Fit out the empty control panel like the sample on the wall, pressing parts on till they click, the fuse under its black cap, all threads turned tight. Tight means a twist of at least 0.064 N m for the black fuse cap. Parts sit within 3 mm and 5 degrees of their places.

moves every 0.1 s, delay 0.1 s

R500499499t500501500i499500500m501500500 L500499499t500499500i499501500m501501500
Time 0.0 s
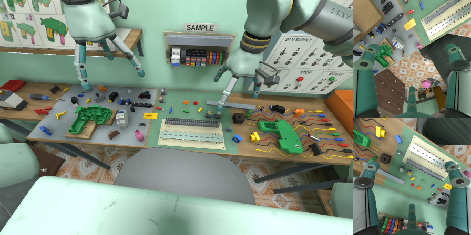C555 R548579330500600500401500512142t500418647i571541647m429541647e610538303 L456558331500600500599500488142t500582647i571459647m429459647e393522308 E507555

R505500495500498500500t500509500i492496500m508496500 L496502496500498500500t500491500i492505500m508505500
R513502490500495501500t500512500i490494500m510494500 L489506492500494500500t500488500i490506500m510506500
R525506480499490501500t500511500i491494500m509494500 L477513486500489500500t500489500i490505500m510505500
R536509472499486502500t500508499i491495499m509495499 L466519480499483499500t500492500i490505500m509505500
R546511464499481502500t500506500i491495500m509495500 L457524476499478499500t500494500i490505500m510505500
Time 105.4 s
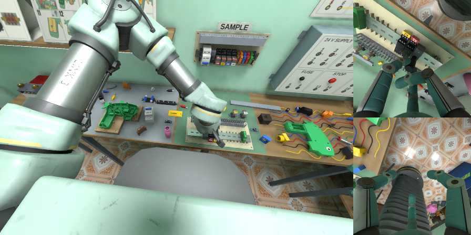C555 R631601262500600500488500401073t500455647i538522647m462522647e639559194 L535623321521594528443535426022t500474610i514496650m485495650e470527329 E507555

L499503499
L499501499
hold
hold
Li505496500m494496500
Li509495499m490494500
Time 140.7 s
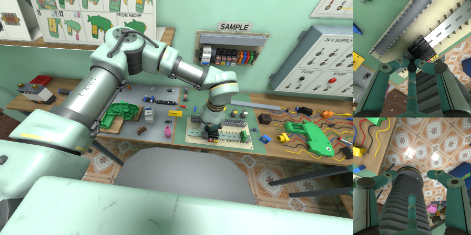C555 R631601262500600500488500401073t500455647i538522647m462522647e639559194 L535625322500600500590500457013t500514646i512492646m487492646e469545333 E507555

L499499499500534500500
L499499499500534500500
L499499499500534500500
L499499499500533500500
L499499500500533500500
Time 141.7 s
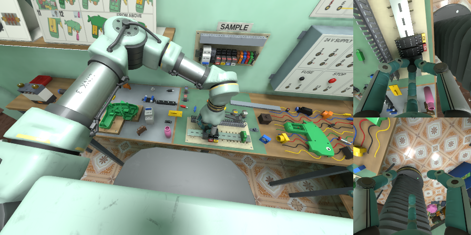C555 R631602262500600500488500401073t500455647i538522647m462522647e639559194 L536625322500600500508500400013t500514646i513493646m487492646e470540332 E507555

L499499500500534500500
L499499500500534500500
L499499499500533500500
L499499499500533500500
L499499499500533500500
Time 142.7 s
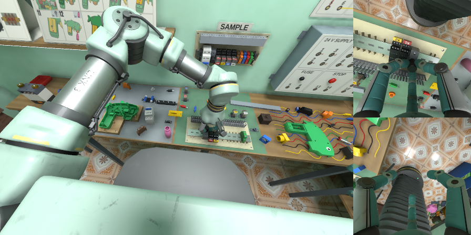C555 R631602262500600500488500401073t500455647i538522647m462522647e639559194 L535625322500600500417500444013t500514646i512492646m486493646e472536331 E507555

L499499500500523499500
L499499500501513499500
Li487515490m519507490
L499499499500499500500
hold
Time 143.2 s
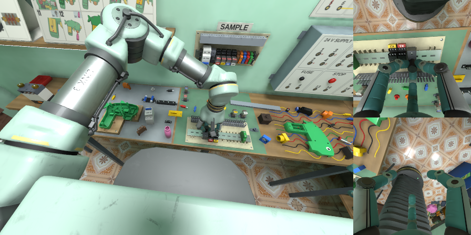C554 R631602262500600500488500401073t500455647i538522647m462522647e639559194 L535625322501600500406501466013t500514646i511491646m486494646e472536331 E507555

hold
Li487516489m520506489
hold
Lt500490495i490510493m514504493
Lt500497498i497503498m504501498
Lt500501500i501499500m499500500
Lt500502500i502499500m498499500
Lt500503500i503499500m498498500
Lt500504500i505498500m497497500
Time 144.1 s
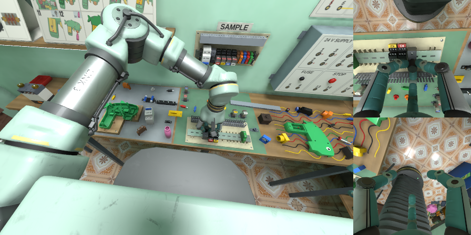C555 R631602262500600500488500401073t500455647i538522647m462522647e639559194 L536625322500600500407500464018t500517646i513490646m483493646e472536330 E507555

Lt500506500i506498500m496496500
Lm498497500
hold
Li502500500
hold
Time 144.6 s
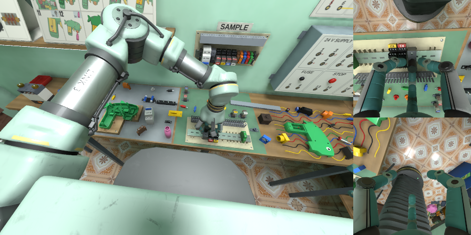C555 R631602262500600500488500401073t500455647i538522647m462522647e639559194 L535625322500600500406500465029t500523646i519488646m481489646e472536330 E507555

hold
R492499508499502501500 L499486500
R484501519498505502500 L496475499500498500500
R471503534497508504500 L481468499499487500500
R461506544497511504500 L464473498498474500500
R452506552498514504500 L450480499498464500500
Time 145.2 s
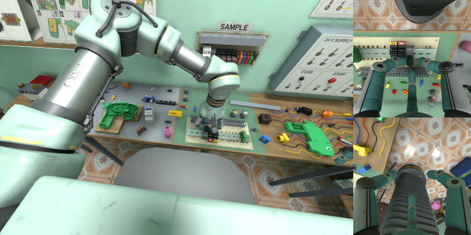C554 R624603270497600498482497402073t500455647i538522647m462522647e642558202 L532617322500600499410500457030t500523646i519488646m481489646e469531330 E507555

R447505555498517502500 L444486499499459500500
R445504554500520501500 L443491499499455501500
R444505553501521500500 L445493499498453501500
R444507550502523500500 L448494499498451502500
R443507549503524499500e486491580 L450494499498450502500
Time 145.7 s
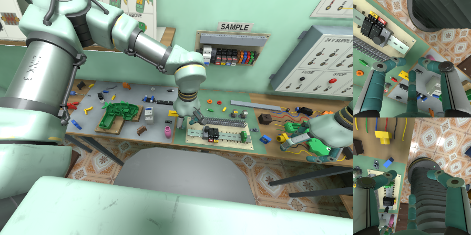C555 R599606296494600497452495412073t500455647i538522647m462522647e646551244 L506612322501600497463498407030t500523646i519488646m481489646e440526331 E507555

R443507549504525499500e480493578 L452495499499449502500
R443506549504525499500 L453495500499449502500
R444505549504525499500 L453495500499449502500
R444505548505526499500 L454495500498448502500
R444506548505525499500 L454495499498448503500
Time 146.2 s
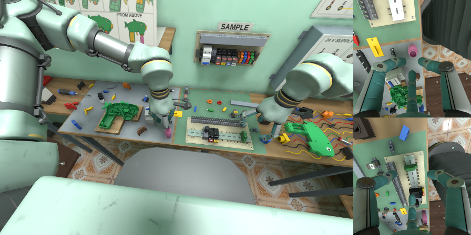C555 R574610319497600504423500437073t500455647i538522647m462522647e634550278 L485610322501600496541496409030t500523646i519488646m481489646e418528326 E507555

R443507547505525500500 L455495499498448503500
R443506548505524501500 L456495499499448503500
R443506548505524501500 L456495500499447503500
R444506549505524501500 L456496499499448504500
R444506549505523501500 L455496499499448504500
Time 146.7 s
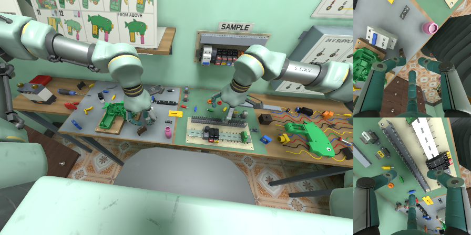C555 R551613339500599511406503467073t500455647i538522647m462522647e617553299 L468608322501600495592497461030t500523646i520488646m481489646e402530318 E507555

R443507549506521501500 L455496499499449504500
R443509549506519501500 L455495499499449503500e463507468
R447511548506517501500 L454495499500449503500
R454512547505515501500 L454494498501449504500
R466512544504513502500 L452495497501450504500
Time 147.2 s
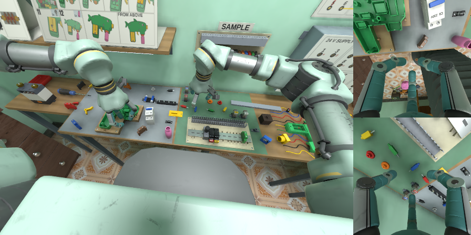C555 R524618364503598518400503500073t500455647i538522647m462522647e584559318 L445607322501600494589501546030t500523646i520488646m481489646e380535300 E507555

R477512538503511503500 L451495496501452503500
R489512528503508503500 L449495496502454503500
R496511518 L449495496503457503500
L453494496503462502500
L460493496502468502500
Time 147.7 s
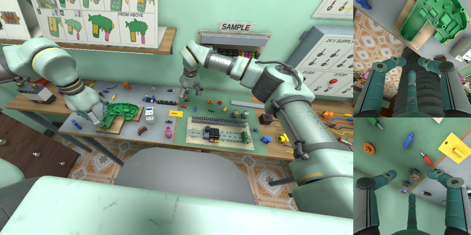C555 R518623376503598520401500511073t500455647i538522647m462522647e572564320 L422605321501600498537501593030t500523646i520488646m481489646e366543279 E507555

L469494497501476501500
R501499499 L477496497501482501500
R501499499500501500500 L487498498501490501500
R501499499
hold
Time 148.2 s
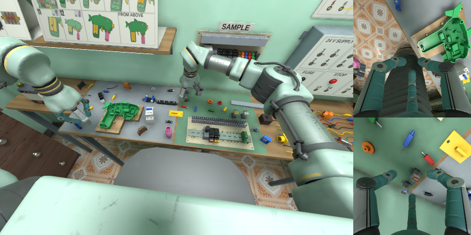C555 R518623376503598521401500511073t500455647i538522647m462522647e572564321 L412604320501600500512500599030t500523646i520488646m481489646e362548271 E507555

hold
hold
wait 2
R501498499 L502498499
hold
hold
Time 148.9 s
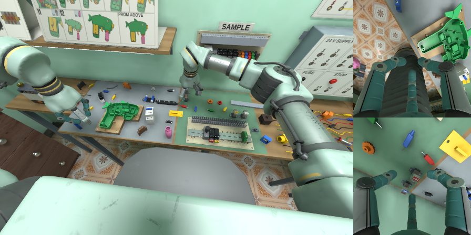C555 R518623377503598521401500512073t500455647i538522647m462522647e572564321 L412604320500600500512500599030t500523646i520488646m481489646e362548271 E507555

hold
Rt500511500i491495500m509495500
Rt500515503
Rt500522499
Rt500530490
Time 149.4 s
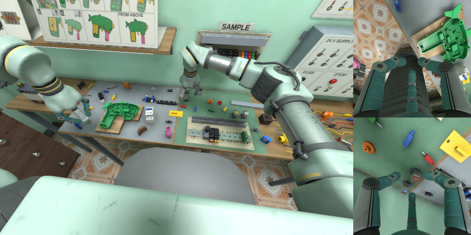C555 R518623377503598521401500512052t500469648i531518647m469518647e572564321 L412604320500600500512500599030t500523646i520488646m481489646e362548271 E507555

Rt500533483
Rt500529483
Rt500522485
Rt500519486
Rt500517486
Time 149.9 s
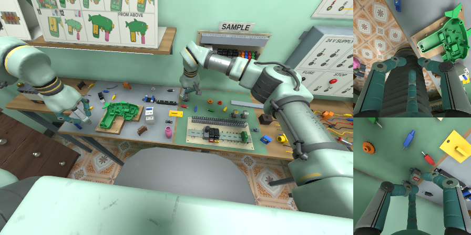C555 R518623377503598521401500512038t500513625i530517647m470517647e572564321 L412604320500600500512500599030t500523646i520488646m481489646e362548271 E507555

Rt500513484
hold
Rt500503492
Rt500501495
R501500499
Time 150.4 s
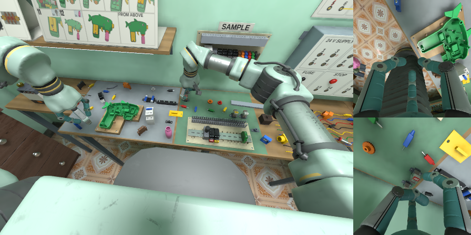C555 R518623377503598521401500512047t500525608i530517647m470517647e572564321 L412604320500600500512500599030t500523646i520488646m481489646e362548271 E507555

R502509501
R503520503500499501500
R503525504
R502522504t500500501
R501513502
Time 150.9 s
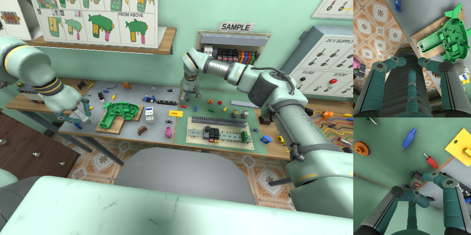C555 R518630378502598520401500511047t500526606i530517647m470517647e571567320 L412604320500600500512500599030t500523646i520488646m481489646e362548271 E507555

Rt500500502
Rt500500502
hold
hold
Ri490494502m510494502
Ri491495502m509495502
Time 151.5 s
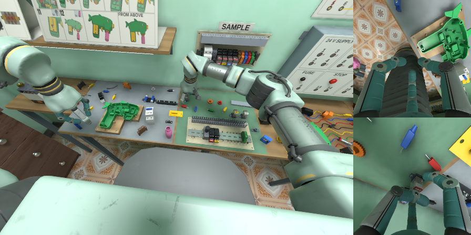C555 R518633379502598521401500511045t500526609i528516647m472516647e571570320 L412604320500600500512500599030t500523646i520488646m481489646e362548271 E507555

Ri490494501m510494501
Ri487493498m513493498
Ri488493498m512493498
Ri486493497m514493497
Ri484494495m516494495
